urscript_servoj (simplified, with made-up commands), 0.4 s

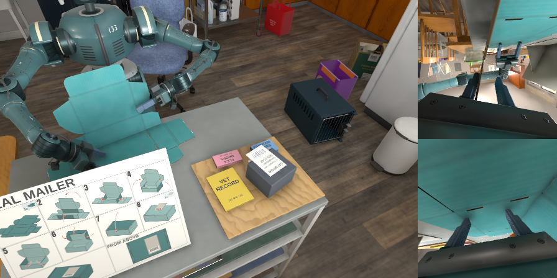R joints 87 26 -96 50 -49 74 -82, 599 -120 18, -8 62 -78, -99 -12 0, 77. L joints 59 54 -67 109 135 -32 99, 462 51 112, 18 -96 -20, 95 11 29, 36. Torso joints 258. Base. Camera 1296 -28 757, -63 29 -72, 41 91 0
right: servoj([1.5164, 0.4618, -1.6734, 0.8697, -0.8470, 1.2932, -1.4249])
right: rq_move(76)
left: servoj([1.0380, 0.9510, -1.1670, 1.9063, 2.3565, -0.5664, 1.7239])
left: rq_move(172)
set_torso([0.258])
set_base([0.000, 0.000, 0.0000])

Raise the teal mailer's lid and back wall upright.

right: servoj([1.4981, 0.4446, -1.6844, 0.8460, -0.8581, 1.2934, -1.4395])
right: rq_move(74)
left: servoj([0.6724, 1.0342, -1.0265, 2.1880, 2.1104, -0.2930, 1.1029])
set_torso([0.257])
set_base([0.000, 0.000, 0.0001])
